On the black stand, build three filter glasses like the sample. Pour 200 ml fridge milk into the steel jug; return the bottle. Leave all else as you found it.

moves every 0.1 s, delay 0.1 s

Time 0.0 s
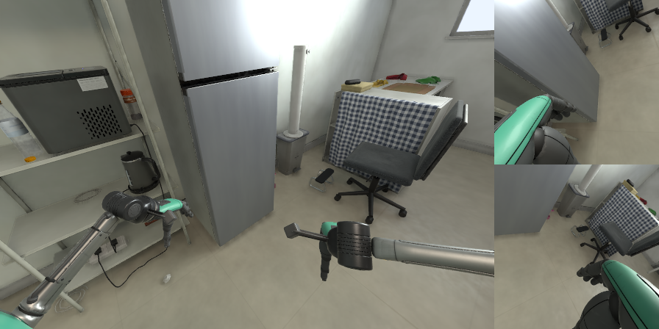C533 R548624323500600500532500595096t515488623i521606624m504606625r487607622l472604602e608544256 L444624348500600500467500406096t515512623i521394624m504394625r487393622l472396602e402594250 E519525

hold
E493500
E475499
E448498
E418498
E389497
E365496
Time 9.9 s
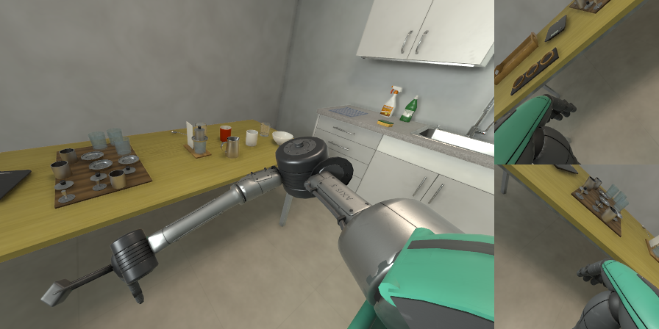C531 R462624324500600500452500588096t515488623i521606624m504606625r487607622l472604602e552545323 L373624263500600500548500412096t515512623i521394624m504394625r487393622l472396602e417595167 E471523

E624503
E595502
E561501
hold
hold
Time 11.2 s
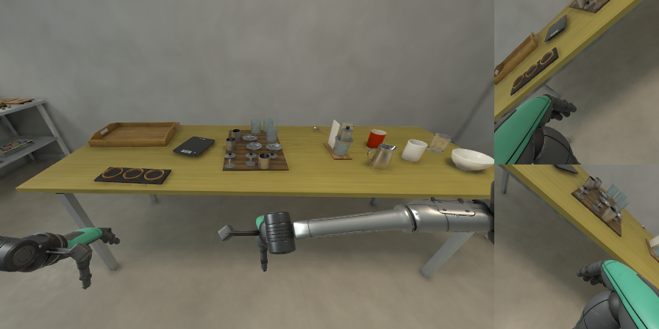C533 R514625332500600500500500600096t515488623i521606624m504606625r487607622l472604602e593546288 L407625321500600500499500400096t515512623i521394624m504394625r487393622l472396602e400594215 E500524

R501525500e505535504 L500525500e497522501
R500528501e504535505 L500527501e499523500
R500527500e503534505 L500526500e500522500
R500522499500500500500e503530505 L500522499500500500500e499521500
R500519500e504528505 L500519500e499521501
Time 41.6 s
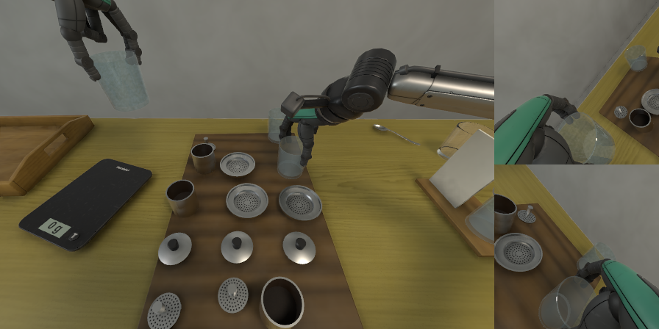C544 R531574339500600500466500594069t515505624i523588626m506588625r490540566l479539559e611525267 L446528339500600500465500406067t515494624i523411625m506412625r490457556l478458551e390517257 E500524

Rt500514500i500497500m500497499r500500497l501500497
Rt501517499i500493500m500493499
Rr500500497
Rt501517499i499489500m500490499r500500497l501501498
Rm500489499l501501498
Rr500500497l500500498
Rm500490499l500500498
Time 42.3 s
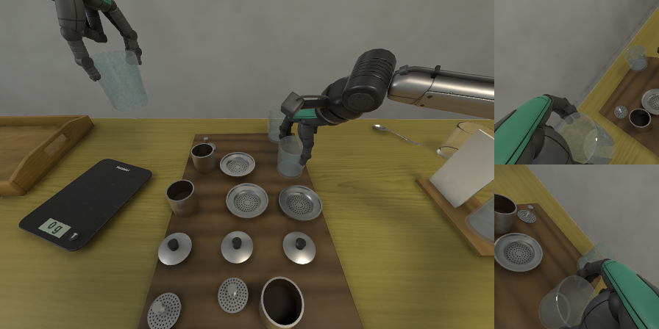C544 R531575339500600500466500594066t515507624i524589626m506588625r490540561l479540555e611525267 L446528339500600500465500406067t515494624i523411625m506412625r490457556l478458551e390517257 E500524

hold
R500499499t501518499r500501497l500501498
hold
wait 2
R500493499r500501499l500501499
R500486499 Li500509500m500511498
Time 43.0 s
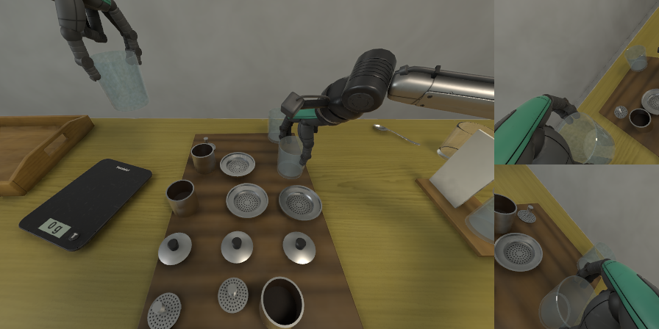C544 R531574338500600500466500594066t515507625i524589626m506588625r490541557l479541552e611524267 L446528339500600500465500406067t515494624i523411625m506412625r490457556l478458551e390517257 E500524

R501477499
R503471499m500491499r499501499
R513464500e505488492
R523460500e510487486
R530458499e511489484
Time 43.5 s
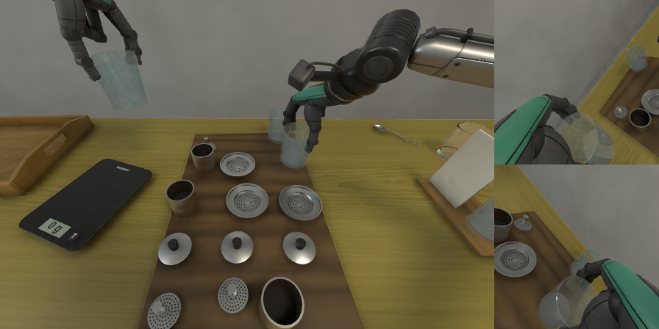C544 R534562338500600500466500594067t515507625i524589626m506588625r490542556l478542551e612521265 L446528339500600500465500406067t515494624i524412625m506412625r490457556l478458551e390517257 E500524

R533458499
R533458499
R533460499
R532461500
R529463500
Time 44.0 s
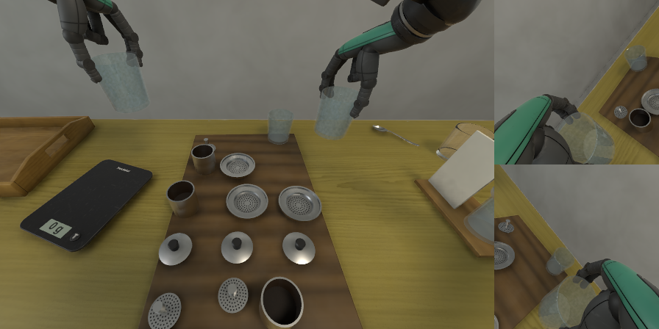C543 R552539339500600500466500594067t515507625i524589626m506588625r490542556l478542551e617517257 L446529339500600500465500406067t515494624i524412625m506412625r490457556l478458551e390517257 E500524

R523470499500499500500
R516479499
R508490499
hold
hold
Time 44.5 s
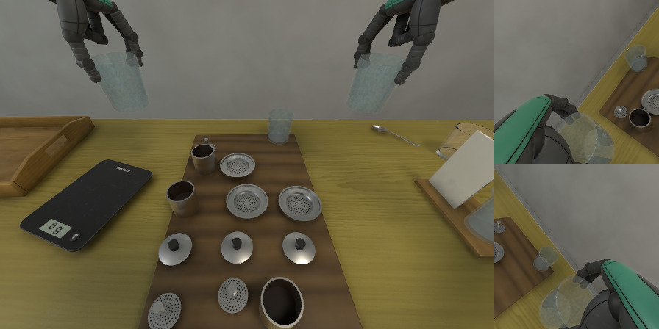C543 R561528339500600500466500594067t515507625i524589626m506588625r490542556l478542551e618515255 L446529339500600500465500406067t515494624i524412625m506412625r490457556l478458551e390517257 E500524

hold
B498502502
B493508506
B485518512
B478527518
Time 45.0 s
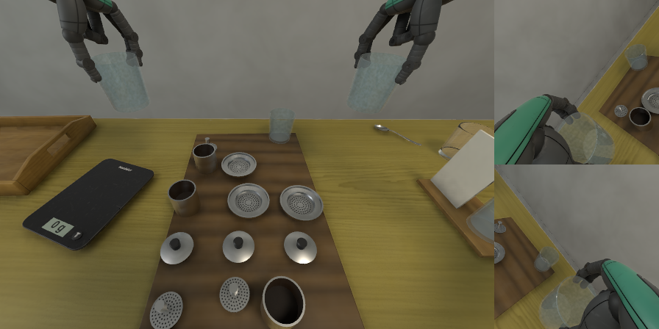C544 R561529339499600500466500594067t515507625i524589626m506588625r490542556l478542551e615515254 L446529339499600500465499406067t515494624i524412625m506412625r490457556l478458551e388517254 E500524

B471533523
B467537527
B465539528
B466539528
B469536526
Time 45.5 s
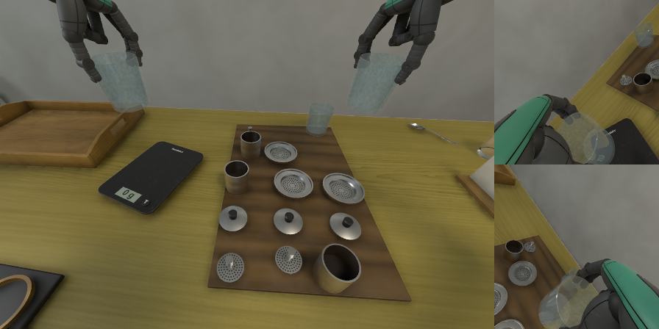C543 R561528339500600500466500594066t515507625i524589626m506588625r490542556l478542551e618515255 L446529339500600500465500406067t515494624i524412625m506412625r490457556l478458551e390517257 E500524

B473532523
B479525518
B486516512
R503500501 B494507506
B496506504
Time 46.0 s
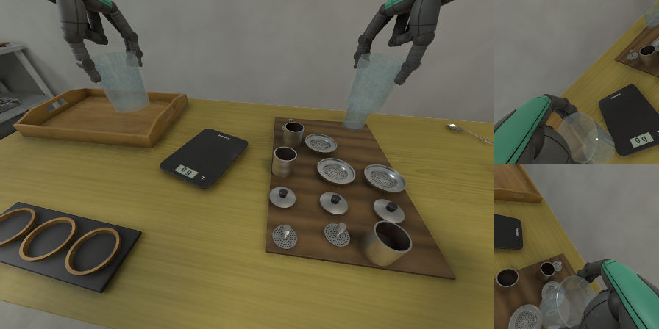C543 R561528339500600500466500594066t515507625i524589626m506588625r490542556l478542551e619515256 L446529339500600500465500406067t515494624i524412625m506412625r490457556l478458551e391518257 E500524

B493513507
B486523513
B480532520
B476539524
B474543526
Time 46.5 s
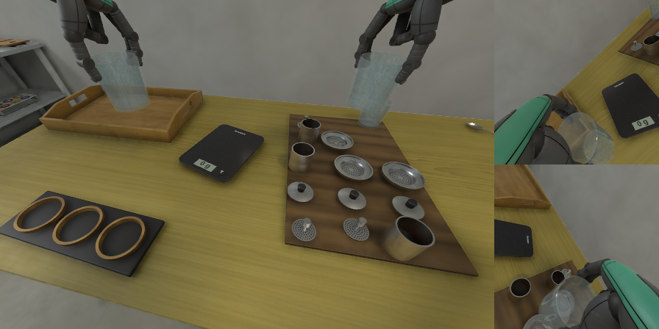C543 R561528339499600500466500594066t515507625i524589626m506588625r490542556l478542551e615515255 L446529339500600500465500406067t515494624i524412625m506412625r490457556l478458551e387517254 E500524

B473544527
B474543527
B476539524
B479534521
B484526516
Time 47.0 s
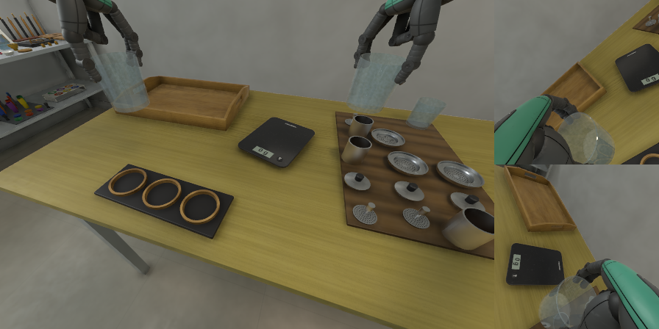C543 R561528339500600500466500594066t515507625i524589626m506588625r490542556l478542551e616515255 L446529339500600500465500406067t515494624i524412625m506412625r490457556l478458551e389517255 E500524

B490517511
hold
hold
hold
Rt502518499r500501500
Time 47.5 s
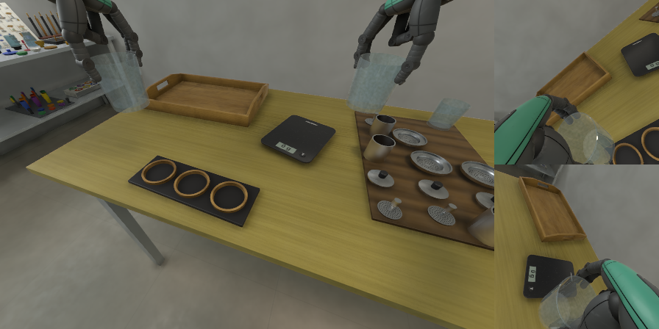C543 R561528339500600500466500594066t515507625i524589626m506588625r490542556l478542551e618515255 L446529339500600500465500406067t515494624i524412625m506412625r490457556l478458551e390517257 E500524

hold
hold
hold
hold
hold
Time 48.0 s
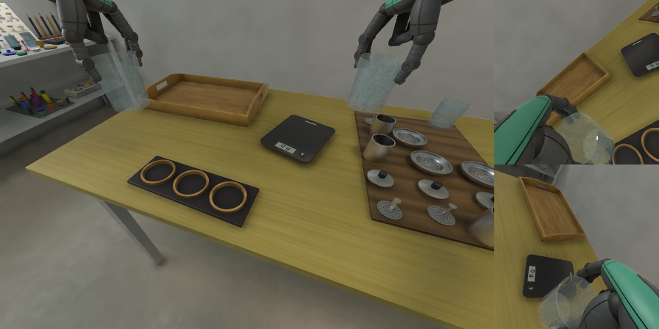C543 R561528339500600500466500594067t516507625i524589626m506588625r490543556l478542551e618515255 L446529339500600500465500406067t515494624i524412625m506412625r490457556l478458551e390517257 E500524

hold
L503505497
L508513495
L514522493
L518530491
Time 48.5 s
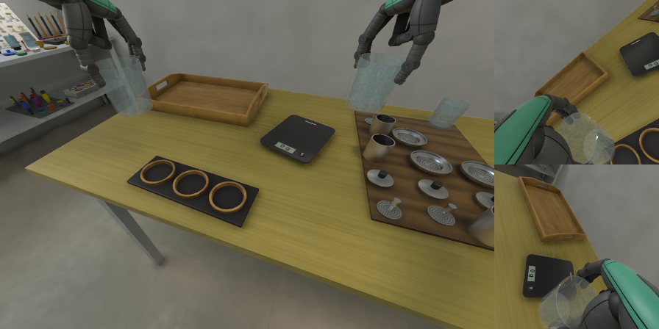C543 R561528339500600500466500594067t516507625i524589626m506588625r490543556l478542551e618515255 L448531338500600500465500406067t515494624i524412625m506412625r490457556l478458551e390518256 E500524

L521535488501500500500
L522538487
L523539488e498508499
L523539488500499500500
Rt500518499 L522536488t501480499
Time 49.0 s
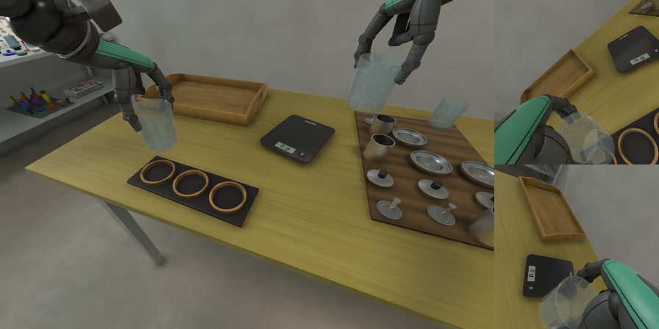C543 R561528339500600500466500594067t516507625i524589626m506588625r490543556l478542551e618515255 L459551332500600501465501406067t515494624i524412625m506412625r490457556l478458551e388524255 E500524

L520534489
L515525492
L511516494501500500500
L505508496
hold
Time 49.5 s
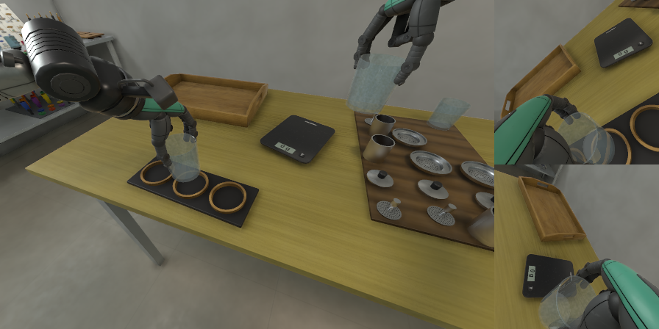C543 R561528339500600500466500594067t516507625i524589626m506588625r490543556l478542551e618515255 L468567327499600502466501406067t515494624i524412625m506412625r490457556l478458551e389529257 E500524

hold
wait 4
L500498499
hold
hold
hold
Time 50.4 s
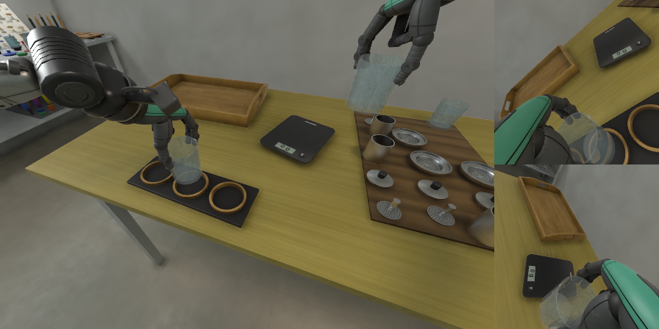C543 R561528339500600500466500594067t516507625i524589626m506588625r490543556l478542551e618515255 L468567327500600502466501406067t515494624i524412625m506412625r490457556l478458551e388529257 E500524

L500504499
L501509498499500500500
L501511497
L501510498
L500509499
L500508499
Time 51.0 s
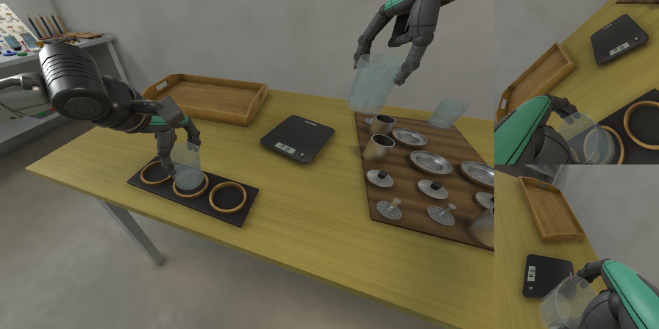C543 R561528339500600500466500594067t516507625i524589626m506588625r490543556l478542551e618515255 L469572326500600501466500406067t515494624i524412625m506412625r490457556l478458551e388530257 E500524

L500508499499500500500e500499500
L500507499
hold
hold
hold
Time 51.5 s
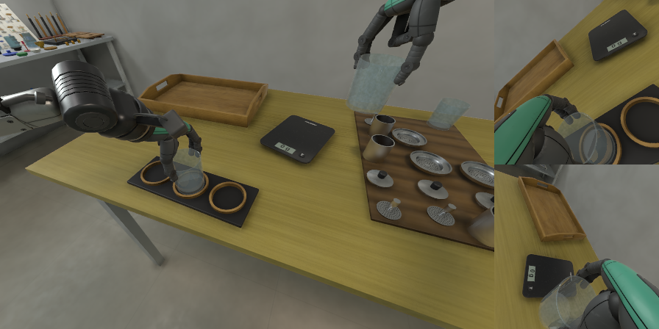C543 R561528339500600500466500594067t516507625i524589626m506588625r490543556l478542551e618515255 L469575326500600500466500406067t515494624i524412625m506412625r490457556l478458551e388531257 E500524

L500501500t501490500i499504501m500505500
Lt500501500i500501500m500501500
Rt499518499 Li500499500m500499500
Lt500501500i500498500m500498500
Lt500501500i500497500m500498500
Lt500502500i500497500m500497500
Lt500508500i500493500m500492500r500500503l501502502
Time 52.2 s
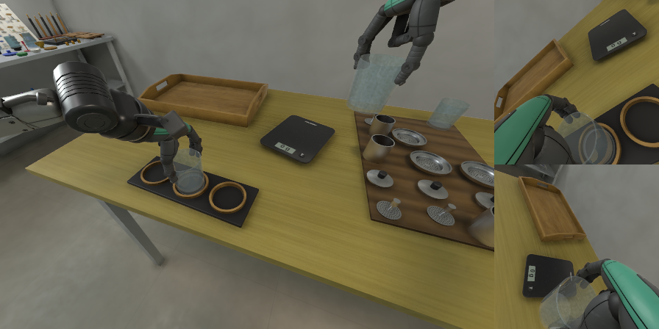C543 R561528339500600500466500594067t514507624i524588626m506588625r490543556l478542551e618515255 L469576326500600500466500406072t515497624i524409625m506410625r490457556l478458551e388531257 E500524

Lt500512500i500489500m500488500r500501504l500501503
Li500491500r500502507l501502506
Rt502518499 Ll500500504
Lr500500504l500500502
Lr500500502l500500502
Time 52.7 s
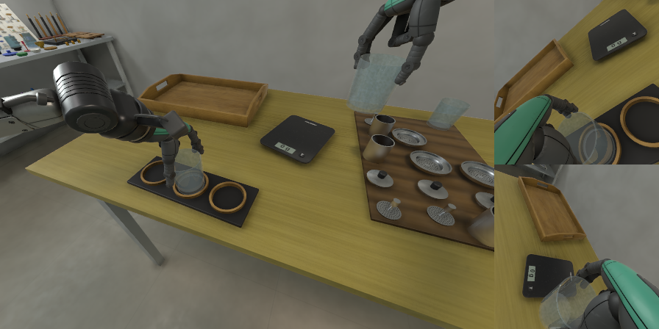C543 R561528339500600500466500594067t514507625i524588626m506588625r490543556l478542551e618515255 L469576326500600500466500406096t515509624i524397625m506398625r490459563l478460557e388531257 E500524

R496501498 L500496499r500500502
R488504496500499500500 L500491499
R478509493500498500500 L500483499r500500502l501500501
R467515489500498500500 L500476499
R459518487500497500500 L496469502l500500501
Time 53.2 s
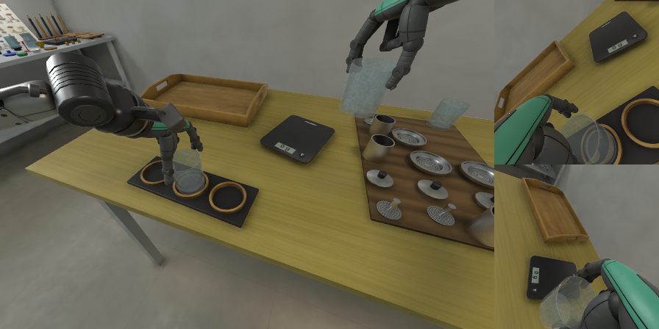C543 R554531337500600500464500593067t515507625i524588626m506588625r490543556l478542551e617516257 L469571326500600500466500406096t515509624i524398625m506398625r490459566l479460558e388529257 E500524

R455520486500497500500 L489463506l500501501
R454521486500497500500e490499513 L481458510
R453521485500496500500e488497514 L475458513
R453520485500496501500e486496516 L473458514
R454521485500497501500e484498517 L472460515
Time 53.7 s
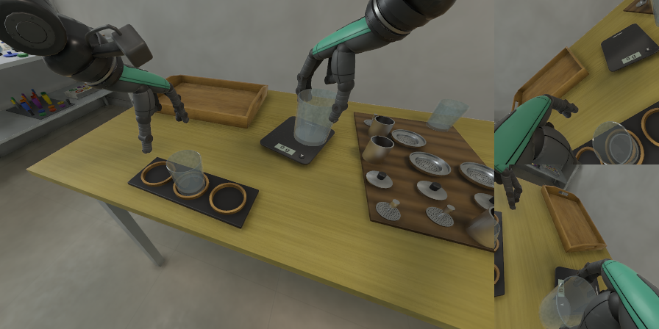C543 R530544330500600500458500591067t515507625i524588626m506588625r490543556l478542551e611516265 L460551332500600500466500406096t515509624i524398625m506398625r490459566l479461560e388524256 E500524

R455520486500497500500e480498519 L473460515e502489500
R454520486501497500500e477498520 L475461514e503486500
R454520485501496500500e475499520 L479466511
R454521485500496500500e473500520 L484476508
R458521487500497501500e473501518 L490486505
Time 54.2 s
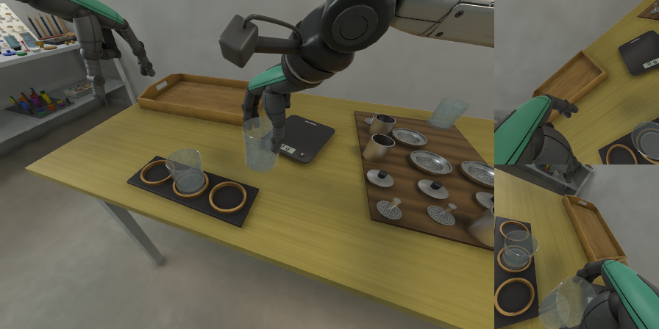C543 R506554321500600501452499588067t515507625i524588626m506588625r490543556l478542551e598514275 L447531339500600500466500406096t515509624i524398625m506398625r490459566l479461560e390518257 E500524

R465523489500498501500e476503515 L496494502501500499500
R476522492
R489520497500499500500
R498516499t502518499i499491500
hold
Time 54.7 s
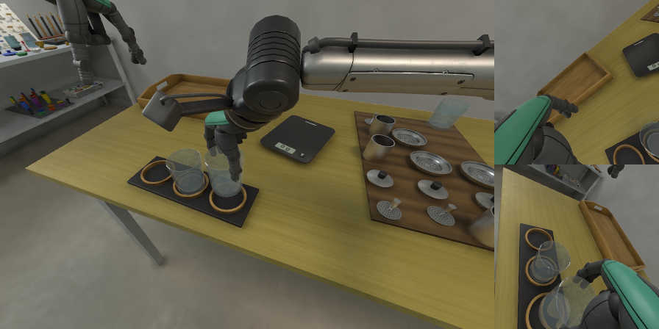C543 R492566317500600500450500587067t515507625i524588626m506588625r490543556l478542551e590517280 L445529340500600500466501406096t515509624i524398625m506398625r490459566l479461560e390518256 E500524

hold
hold
hold
R500506499
R500512498501500500500
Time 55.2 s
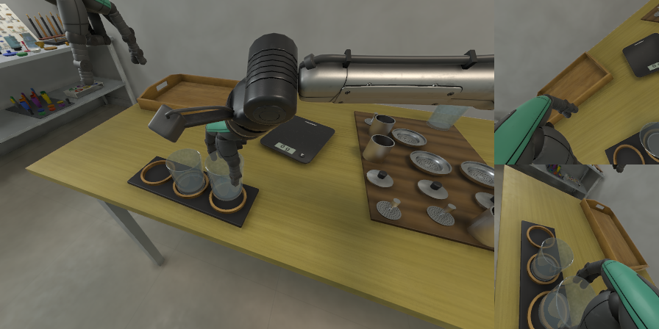C543 R492567317499600500450499587067t516507625i523588626m506588625r490543556l478542551e590518280 L445529340500600501466501406096t515509624i524398625m506398625r490459566l479461560e390518256 E500524

R500513498
R500510499
R500509500
R500509500
hold
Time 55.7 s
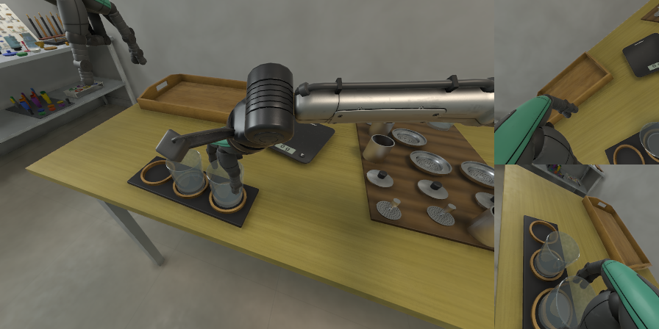C543 R492574317499600501450499586067t516507625i523588626m506588625r490543556l478542551e590521281 L445529340500600501466501406096t515509624i524398625m506398625r490459566l479461560e390518256 E500524

R500501499
hold
hold
R500501500t500509500i500495500m500496500
Rt500499500i500499500m500499500
R500501499i500501500m500501500
